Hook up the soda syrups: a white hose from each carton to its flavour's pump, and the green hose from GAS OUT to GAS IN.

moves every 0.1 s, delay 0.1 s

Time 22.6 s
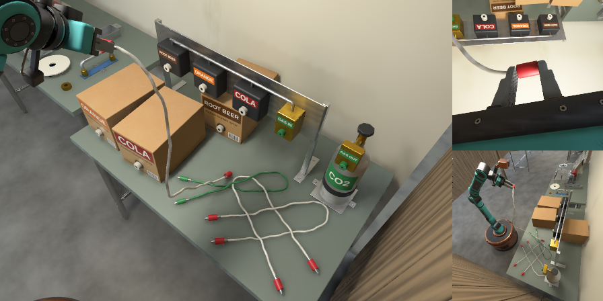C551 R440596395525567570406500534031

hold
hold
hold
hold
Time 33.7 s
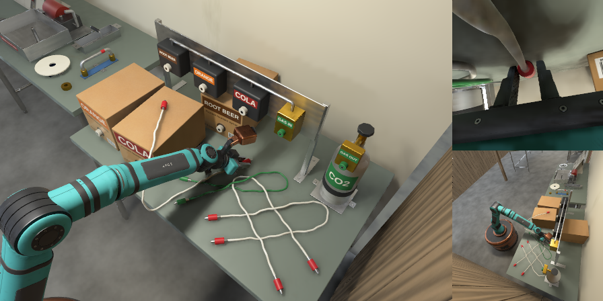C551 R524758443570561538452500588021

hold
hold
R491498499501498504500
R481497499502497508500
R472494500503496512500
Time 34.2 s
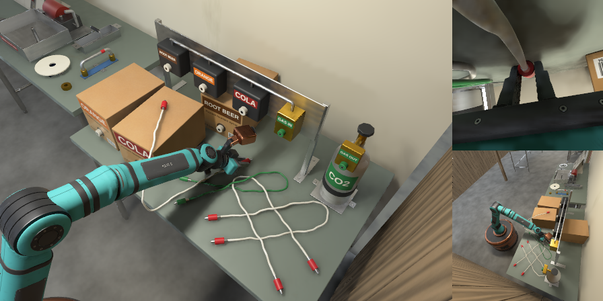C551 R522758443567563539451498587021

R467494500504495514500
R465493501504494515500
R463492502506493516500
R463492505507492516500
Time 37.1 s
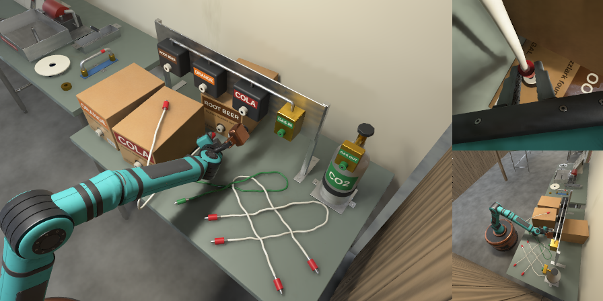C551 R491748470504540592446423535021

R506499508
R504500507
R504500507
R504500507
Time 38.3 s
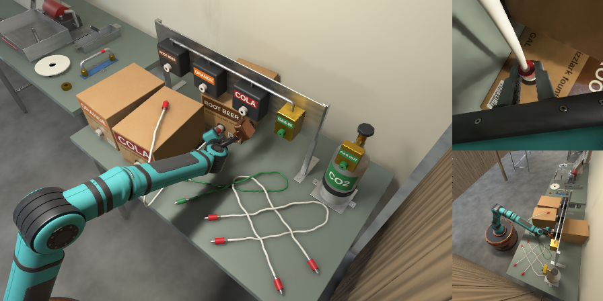C551 R495748475503540592447423536021

hold
R501500502
R498500499
R498500498
hold
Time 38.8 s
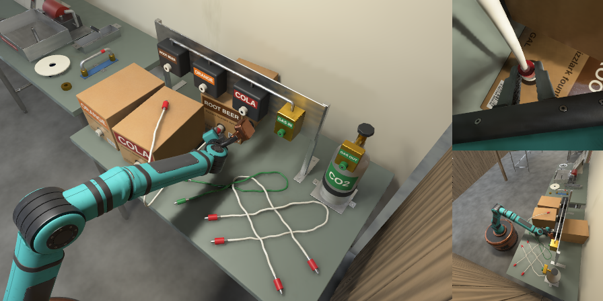C551 R495748475504539592447423535021

hold
hold
R499500499500500500519
R500499498
R500494487
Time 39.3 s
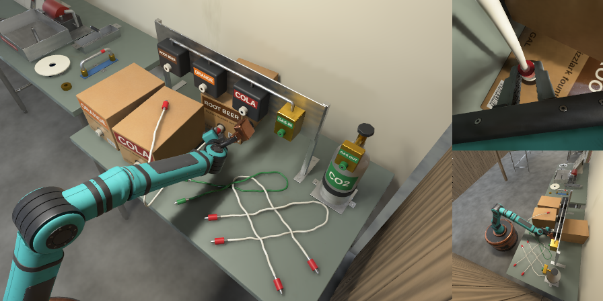C551 R495748475504539592447423536037

R500488475
R498482464
R495478459
R491473455500501501500
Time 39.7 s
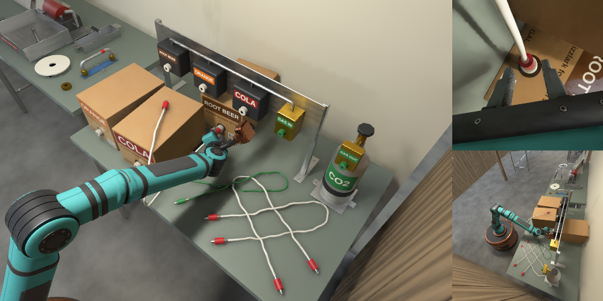C551 R494744467505539592447423535040

R486467450500502502500
R481461448500503503500
R479459446500503503500
R478460448
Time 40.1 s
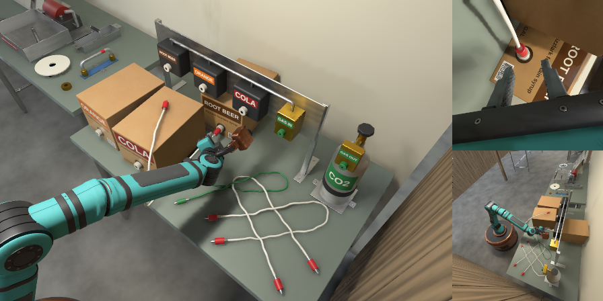C551 R490733451506539592449422536040

R478461452499502501500
R478464459498501499500
R477467468498499497500
R476471478497497494500
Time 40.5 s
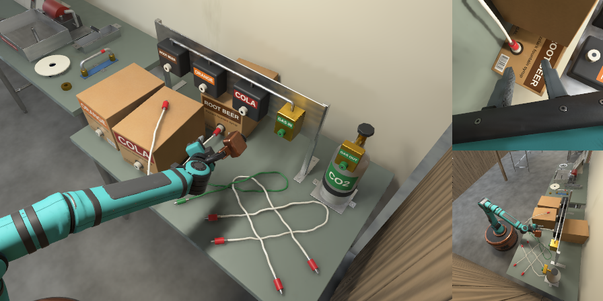C551 R483720435508540591451422538040

R476474487496495492500
R475477497495493490500
R475481507495491488500
R474485517494489485500
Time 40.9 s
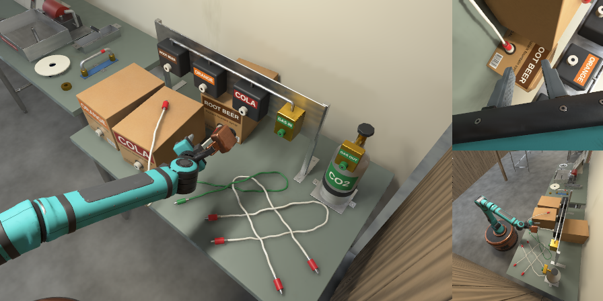C551 R475711432506543590442429538040

R475488524493488483500
R474489529493487482500
R474490531493486481500
R474490532493486481500
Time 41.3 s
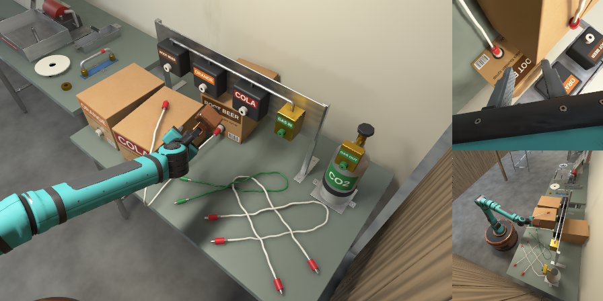C551 R467707440503549587424445534040

R475491532492486481500
R475491531492487481500
R475490532492486481500
R474490531493486481500
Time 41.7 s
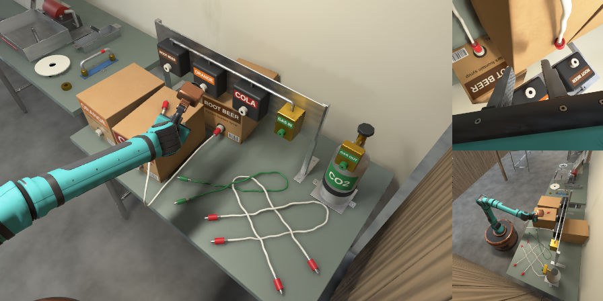C551 R459704450501557582409466525040

R475490531493486482500
R476491530493487483500
R478491528494488484500
R483493522495490486500
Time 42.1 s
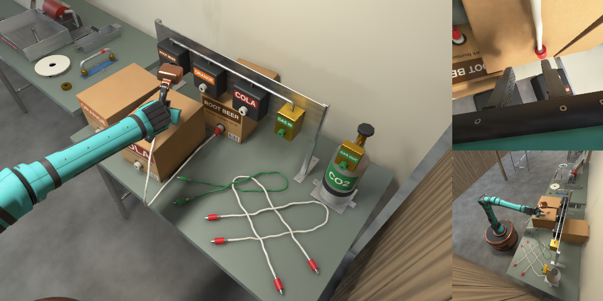C551 R451701461501564577401488512040

R487494516497493490500
R492497509498496494500
hold
hold
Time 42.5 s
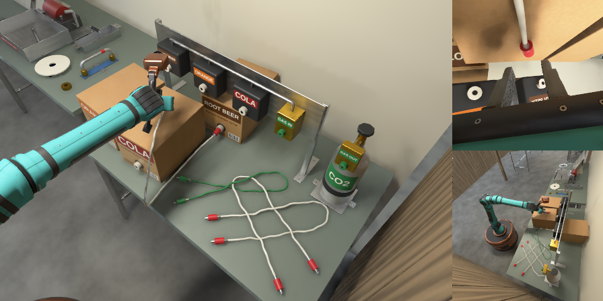C551 R446699467503567574400500504040

R500500499
hold
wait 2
R499508507499500500500
R499517514498501500500
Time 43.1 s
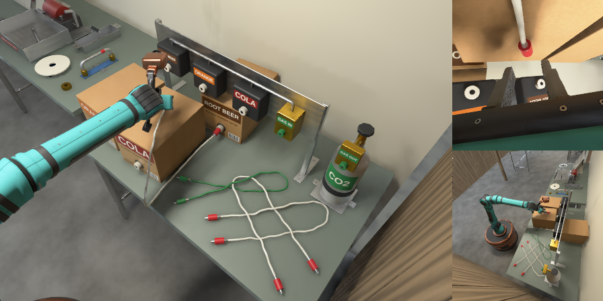C551 R446699467503567574400500504040

R499524518
R500524516
R499521511
R500519507
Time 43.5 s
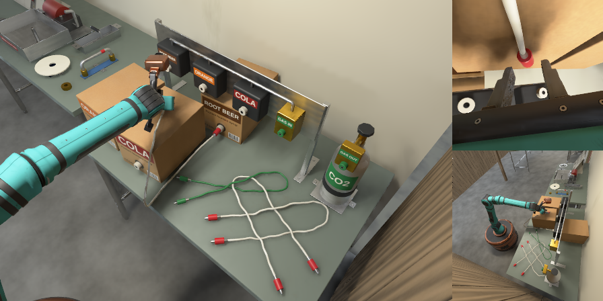C551 R446707473503568573400500505040

R500513504
R500507501
hold
R499501499500500500460
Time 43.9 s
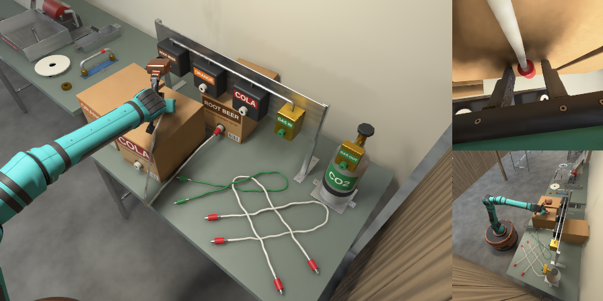C551 R446711474503568573400500505040

hold
hold
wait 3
R500489498500501500500
R499478498500502500500
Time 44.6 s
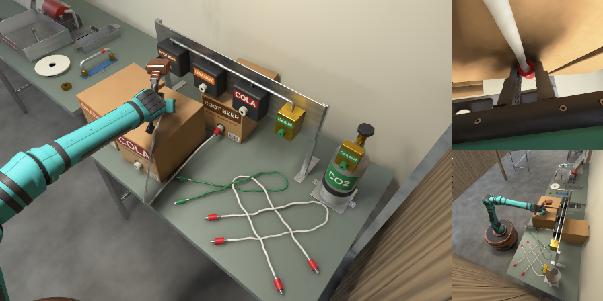C551 R446711474503568573400500505021

R497471503500505500500
R494473509500508500500
R490482520501513500500
R487491529501518499500
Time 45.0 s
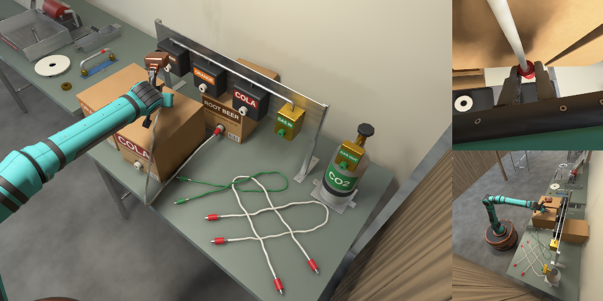C551 R445702476508569572401500511021

R485497535501522499500
R484499537501523499500
R484500537501524499500
R484500536501524499500
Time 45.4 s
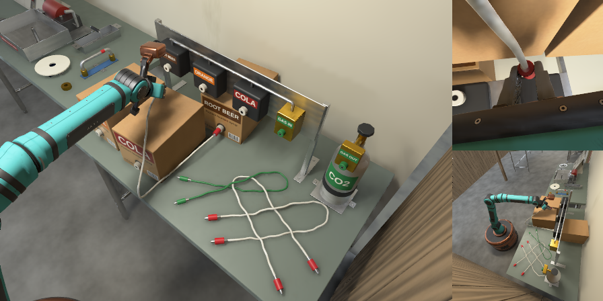C551 R441701487525568569406500534021

R484500534501523499500
R486501531501521499500
R488500524502517499500
R492500518502513499500
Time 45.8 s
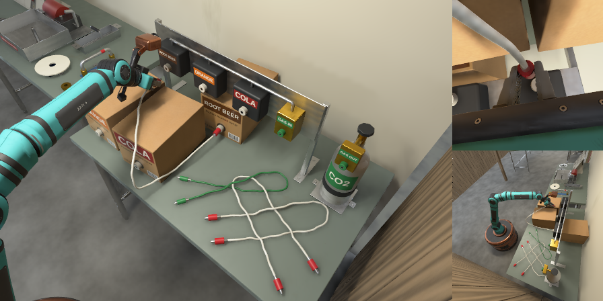C551 R436701499542568561418500557021

R495499510
hold
hold
hold
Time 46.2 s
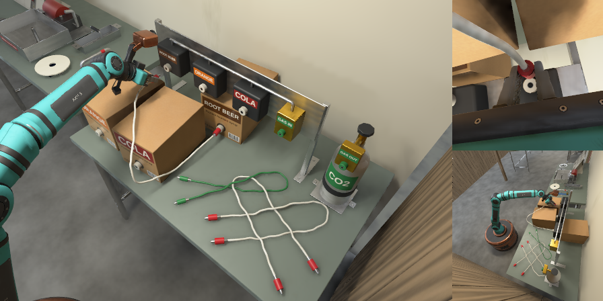C551 R434701502548566558423500564021

R500499498
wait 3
R501500498500500501500
hold
hold
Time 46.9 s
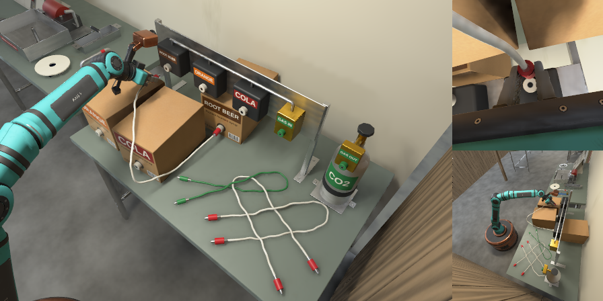C551 R434701502547567558423500564021

hold
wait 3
R504494501
R508489503
R511487505500501499500
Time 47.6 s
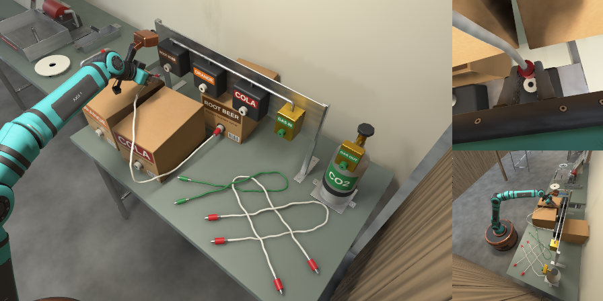C551 R435700503547567558423500564021

R511490506
R510494507
R508497507
R507498506
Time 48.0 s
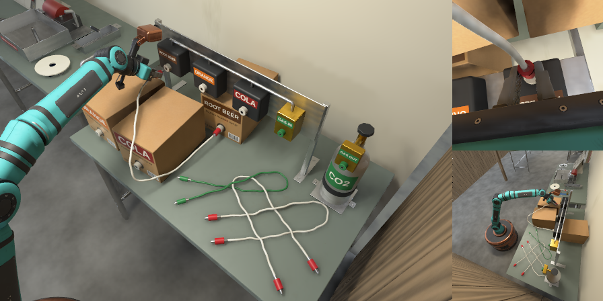C551 R439697505548567557423500564021

R505499505
R505500505
R505500505
R506500506
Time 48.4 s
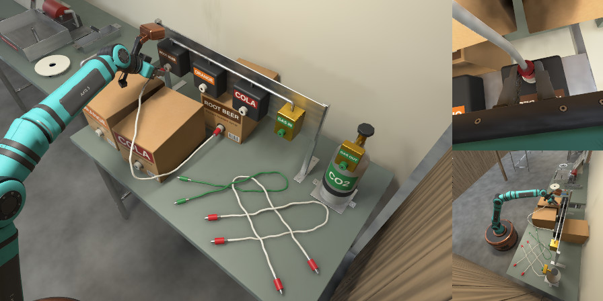C551 R440697508548566557423500564021

R506500505
R506500506
R507500507
R506500507
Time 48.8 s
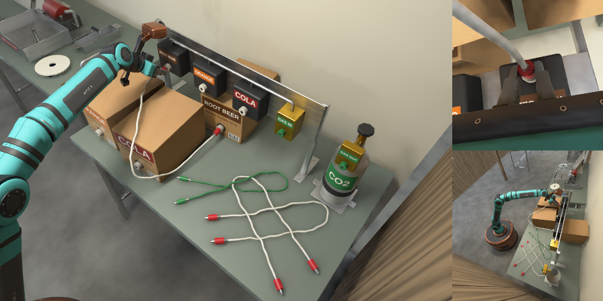C551 R442697509548567557423501564021

R506500506
R504500504
hold
hold
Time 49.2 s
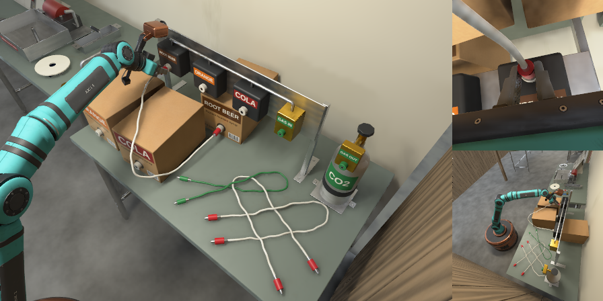C551 R442697510548567556423500564020

hold
R501500500
R499500497
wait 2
R499499497
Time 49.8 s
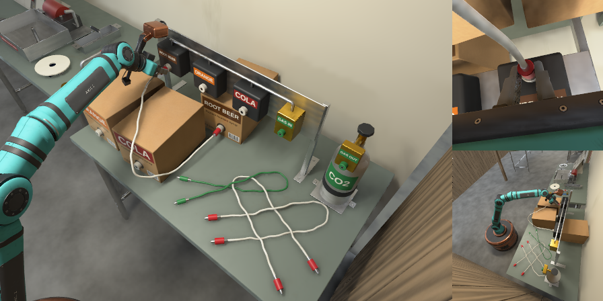C551 R442697510548566557423500564020

hold
hold
R500499498500500500516
R500498498
R496488494
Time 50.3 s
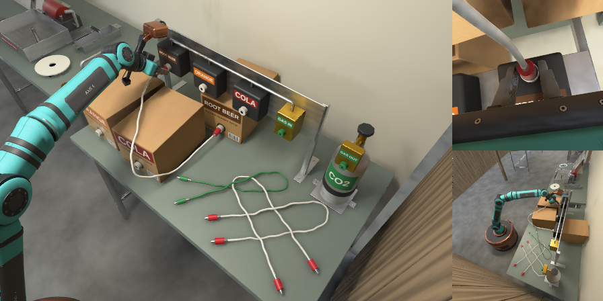C551 R442697510548566557423500564036

R492478489
R490470483500498500500
R491470480500495500500
R496477477500489500500
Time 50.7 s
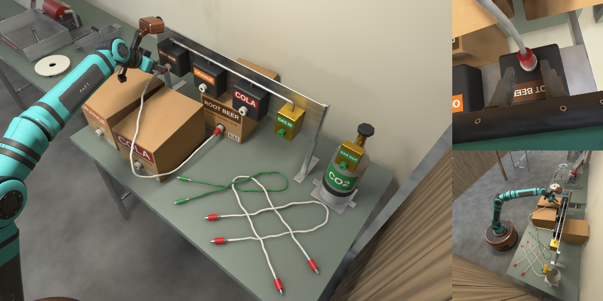C551 R440689506547566558422500563036

R500485475500484500500
R503490472500479500500
R505494471500477500500
R505495470500475501500
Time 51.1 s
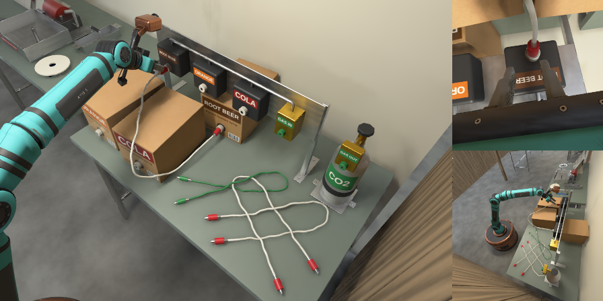C551 R440685498534567566411501545036

R506496469500475501500
R506496468501475501500
R505496468501475500500
R505496468500475500500
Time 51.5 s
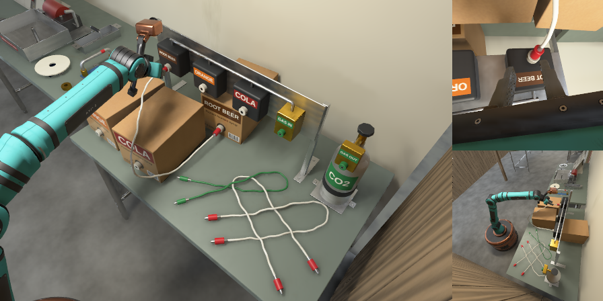C551 R442684487514566573402500518036

R505496468500475500500
R505496468500475500500
R505497467500475500500
R505498467500475500500
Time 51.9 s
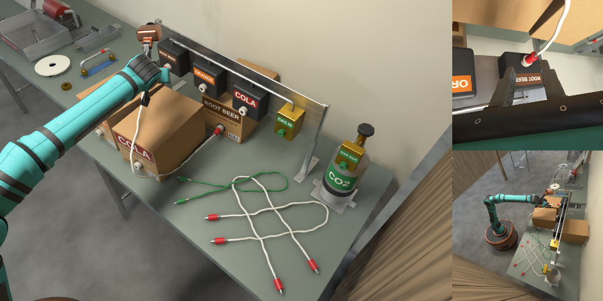C551 R444682477493566575401501490036

R506500466500475500500
R506503464500475500500
R506506462500475500500
R507511459500475499500
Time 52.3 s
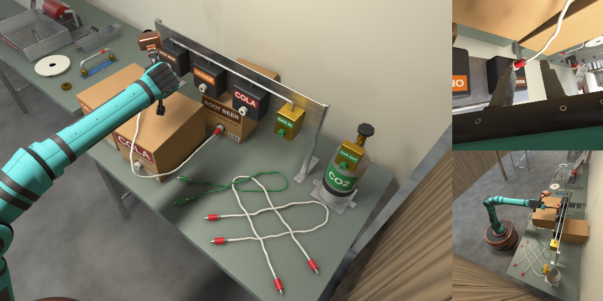C551 R446683466473566570408502462036

R509515456500475498500
R510520453501475497500
R511524451501475497500
R511529449501475497500
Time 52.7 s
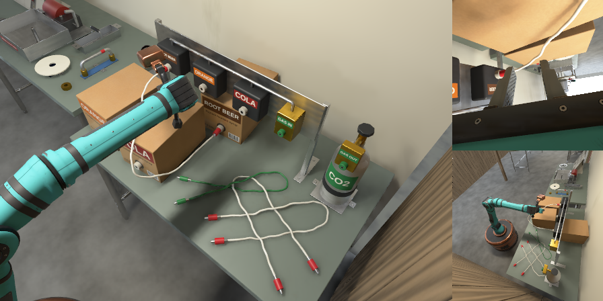C551 R449688451456566561422506438036

R512533447501475497500
R512538446501475496500
R513540445502476496500
R512542447501476496500
